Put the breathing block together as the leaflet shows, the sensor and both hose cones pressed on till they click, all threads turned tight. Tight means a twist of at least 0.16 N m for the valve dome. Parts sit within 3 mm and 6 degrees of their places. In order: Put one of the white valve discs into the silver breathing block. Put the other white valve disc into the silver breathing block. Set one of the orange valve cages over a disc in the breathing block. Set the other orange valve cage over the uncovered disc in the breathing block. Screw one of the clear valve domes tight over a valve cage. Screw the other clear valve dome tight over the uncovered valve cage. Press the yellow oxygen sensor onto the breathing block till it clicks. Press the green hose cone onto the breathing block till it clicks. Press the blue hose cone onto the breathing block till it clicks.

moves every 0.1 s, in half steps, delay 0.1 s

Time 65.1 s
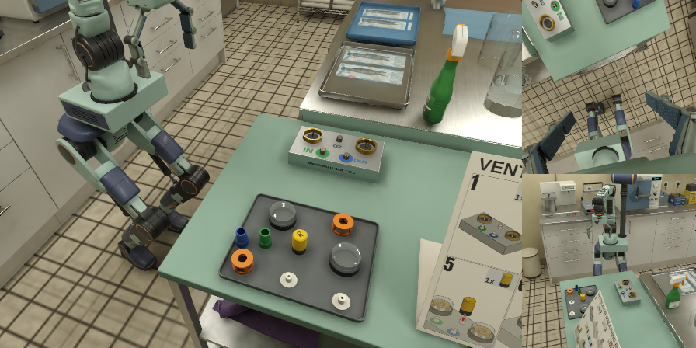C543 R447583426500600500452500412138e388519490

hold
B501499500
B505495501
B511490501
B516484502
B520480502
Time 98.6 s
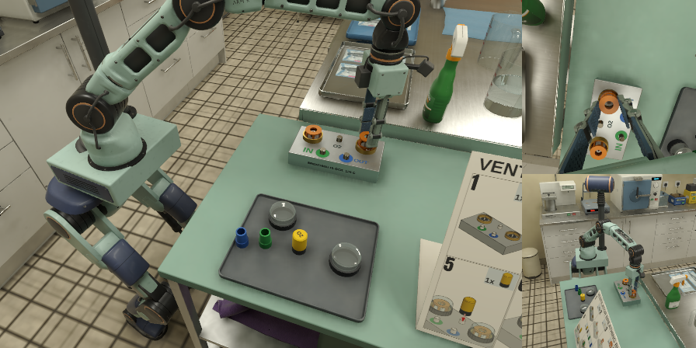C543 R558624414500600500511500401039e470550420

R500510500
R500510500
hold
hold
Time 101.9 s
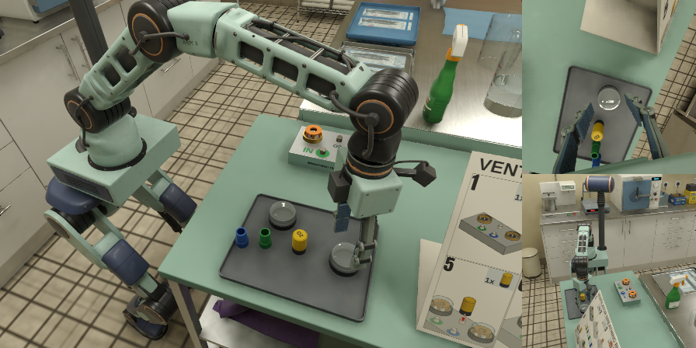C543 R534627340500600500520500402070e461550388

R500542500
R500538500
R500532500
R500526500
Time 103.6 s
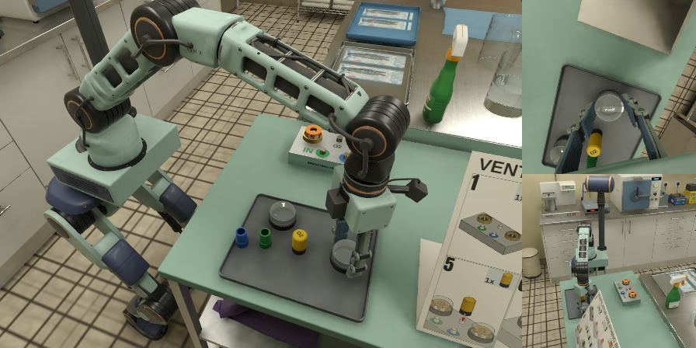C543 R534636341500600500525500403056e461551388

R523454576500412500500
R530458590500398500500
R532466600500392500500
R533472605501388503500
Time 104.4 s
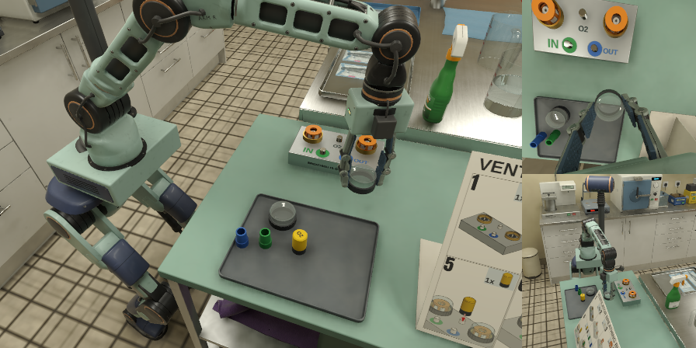C543 R546621379500600499599500515056e461545398

R535496606502390501500
R533498602500394500500
R528502589501408498500
R521504572503426499500
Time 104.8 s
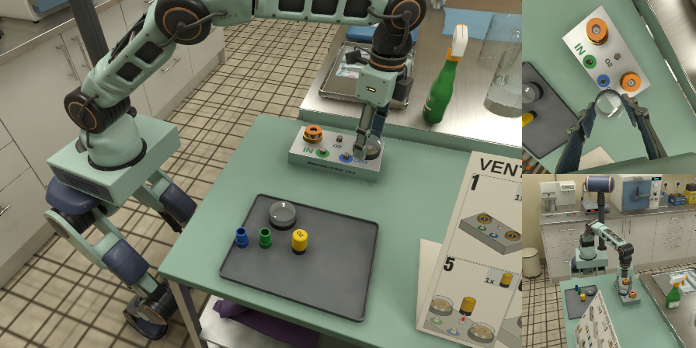C543 R554619401500600500557501582056e467549404

R514504549503448499500
R511506532500466500500
R506502514500484500500
hold
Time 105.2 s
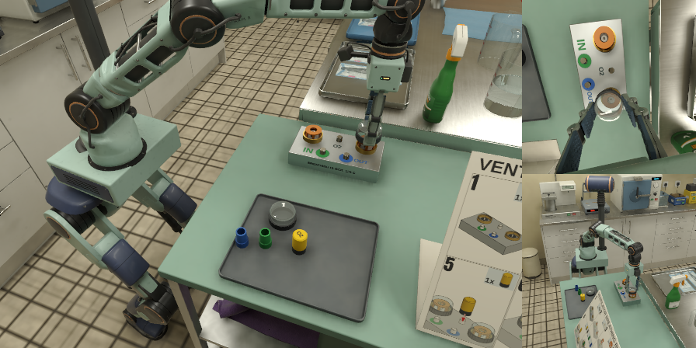C543 R558620413500600500518500598056e470552407

hold
hold
R500502500
R499504502
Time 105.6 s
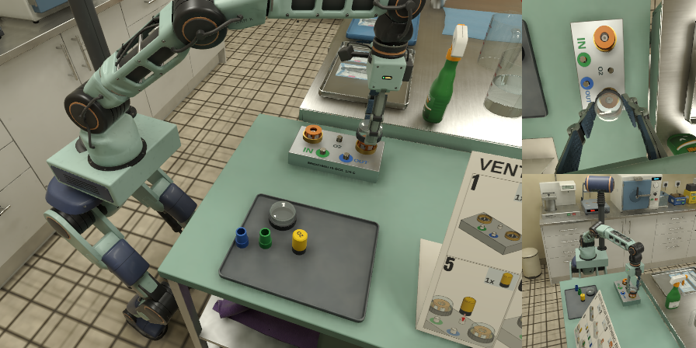C543 R558620414500600500516500599056e471553407

R501508503
R501510503
R500512500
R500510500
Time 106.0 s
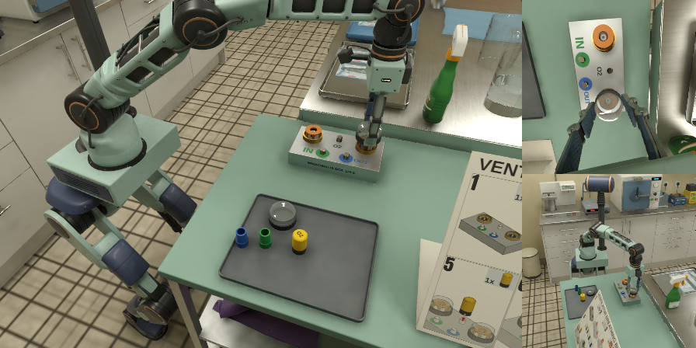C543 R558622414500600500516500599056e471553407

R500510500
R500512500
R501512498
R501510498
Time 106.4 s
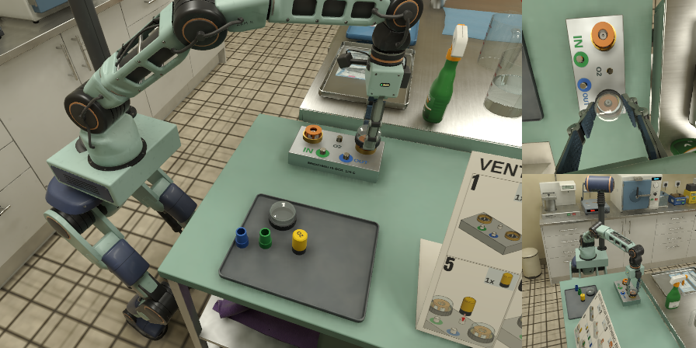C543 R558625414500600500516500599056e471553407

R500510500
R500510500
R500512500
R500512500
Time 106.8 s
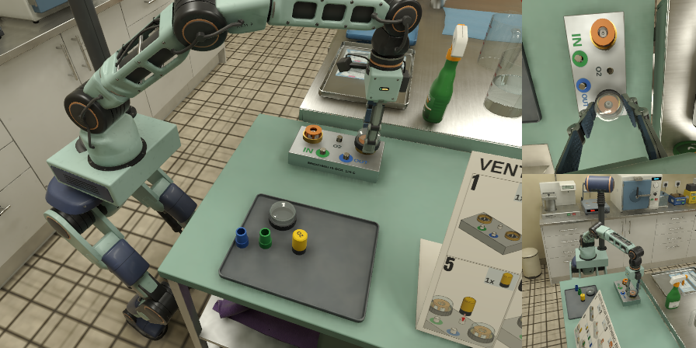C543 R558627414500600500516500599056e471553407

R500508500
R500498500
hold
hold
hold
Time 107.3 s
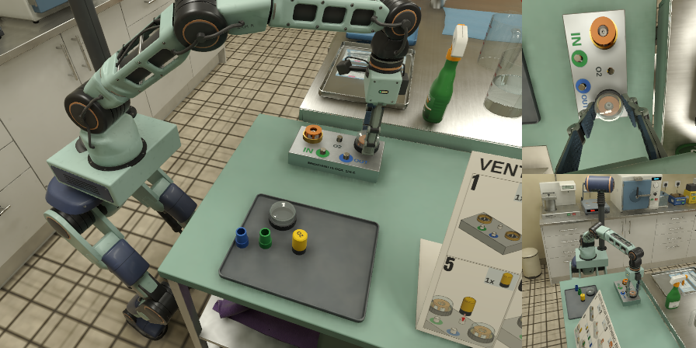C543 R558628414500600500516500599056e471553406

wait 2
R501496503501546498500
R501496503501592498500
R501496503501610498500
R501496503500610500500
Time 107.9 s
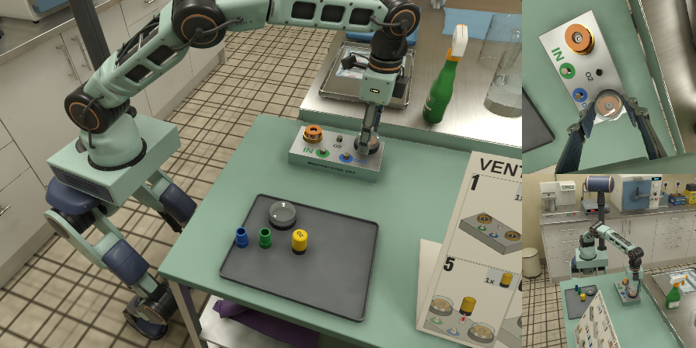C543 R558628414500600500556500583056e471552408

R501496503501610498500
R501496503501610498500
R501496503501610498500
R501496503501612498500
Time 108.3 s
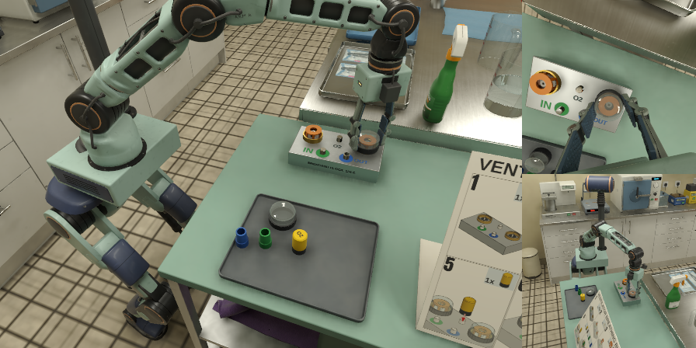C543 R558628414500600500599500514056e471551412

R501496503500610500500
R501496503501610498500
R503496504501612498500
R503496504501610498500
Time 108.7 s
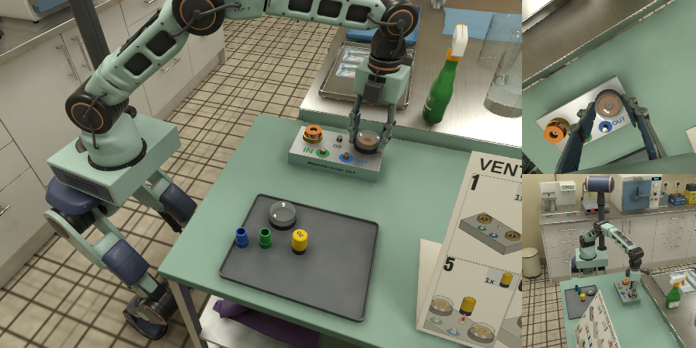C543 R558628414500600500576500436056e470550416

R503496504501610498500
R503496504501610498500
R503496504501610498500
R503496504501612498500
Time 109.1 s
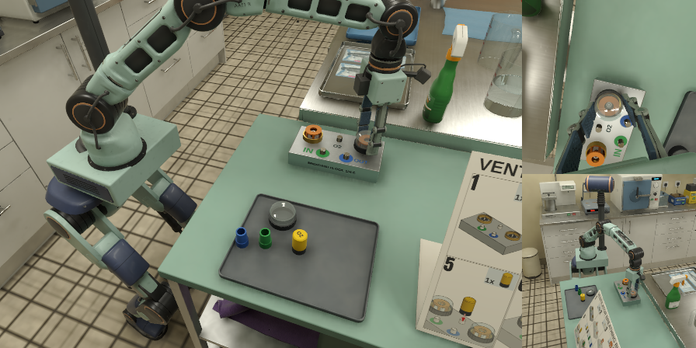C543 R558628414500600500504500400056e471550420

R503496504501612498500
R503496504501604498500
R503496504501580498500
R502496501501552498500
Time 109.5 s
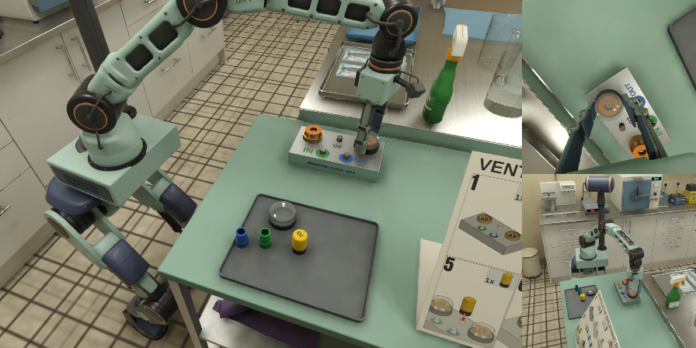C543 R558628414499600500431500427056e471551423

R501496503499538497500
R501496503499536497500
R501494503501536498500
R502494501501540498500
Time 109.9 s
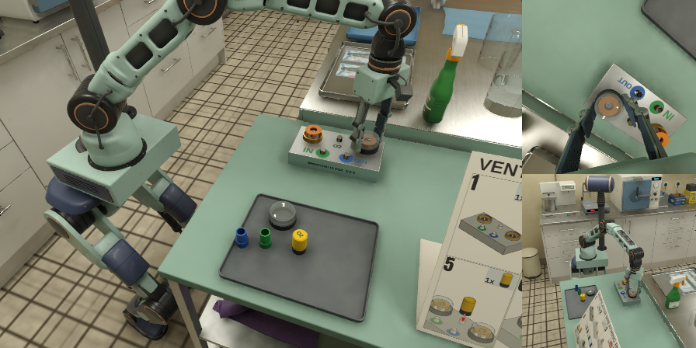C543 R558628414500600500413500451056e471551425

R502496501501566498500
R501496503501596498500
R501494503501610498500
R501494503501612498500
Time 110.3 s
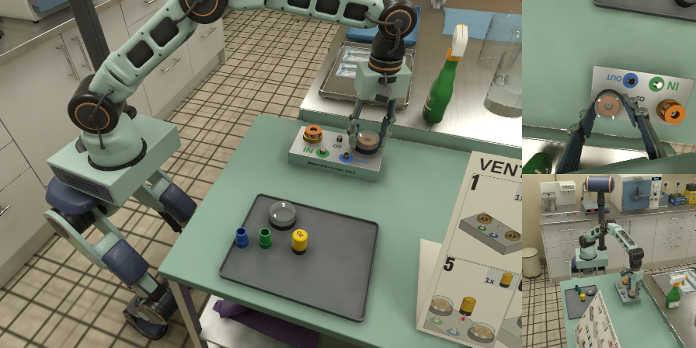C543 R558628414499600500400499506056e472551427

R501494503500610496500
R501494503499610497500
R501494503501610498500
R501496503501612498500
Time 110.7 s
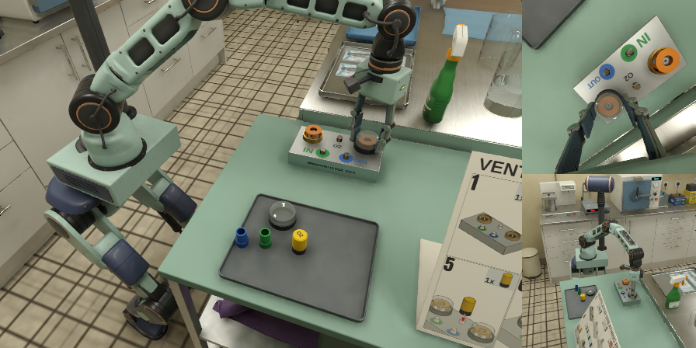C543 R558629414499600500438500578056e472552431

R501494503501610498500
R501494503501602498500
R501494503499564497500
R500494504499522497500
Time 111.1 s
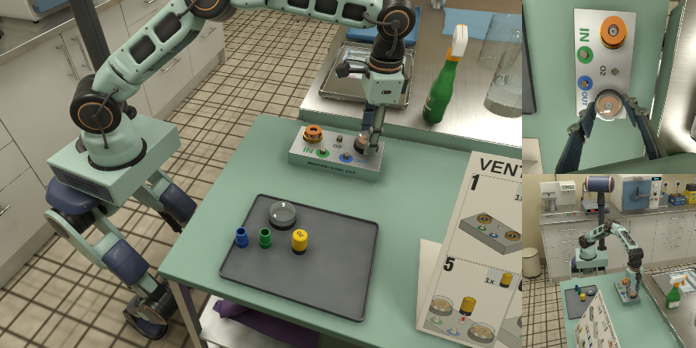C543 R558629414500600500509500600056e473554434

hold
hold
R500500500500500500500
hold
hold
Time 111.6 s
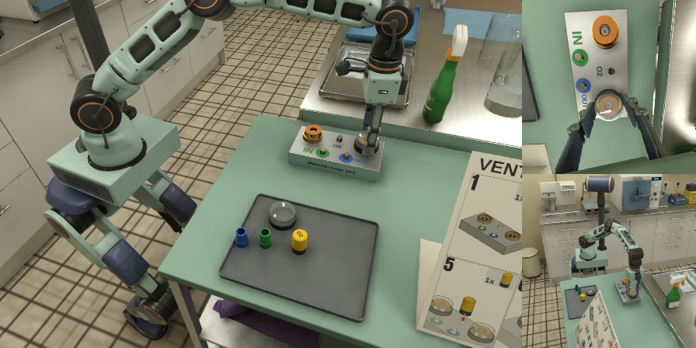C543 R558629414500600500514500599056e473554435

hold
R500500500500500500500
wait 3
R500500500500500500510
hold
hold
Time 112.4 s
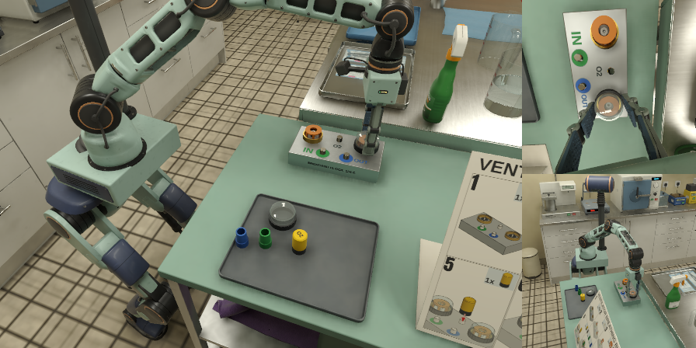C543 R558628414500600500515500599061e473554435

hold
R498502499500498500500
R500500500500468500500
R501496503499424502500
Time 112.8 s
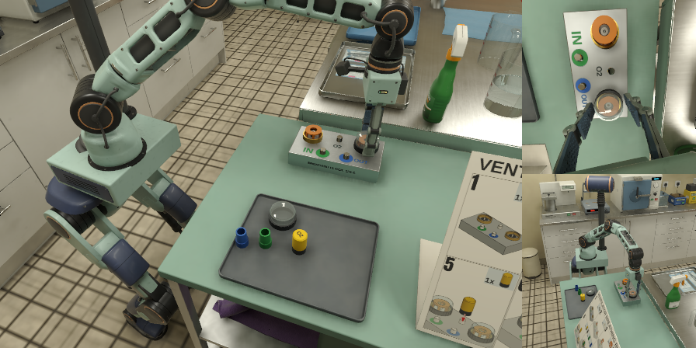C543 R558629414500600500512500599067e473553435

R500496500499398502500
R500498500500392500500
R500498500500390500500
R499500502499392502500
